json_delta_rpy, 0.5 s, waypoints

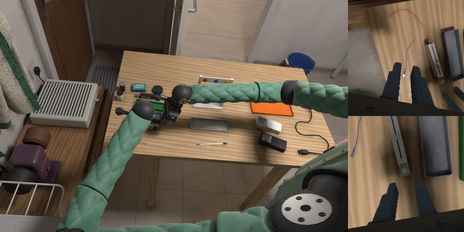R 755 15 60, 20 26 -95, 83 -56 2, 27. L 740 189 140, 34 -3 -94, 40 -90 17, 17. Camera 172 544 1084, 44 -45 -78, -61 -78 11

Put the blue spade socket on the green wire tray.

{"right": {"position": {"x": -86.7, "y": -105.1, "z": 76.8}, "rotation": {"roll": -6.0, "pitch": -5.5, "yaw": -7.3}}, "left": {"position": {"x": -16.8, "y": -37.1, "z": -55.5}, "rotation": {"roll": 5.1, "pitch": 4.1, "yaw": -2.2}}}
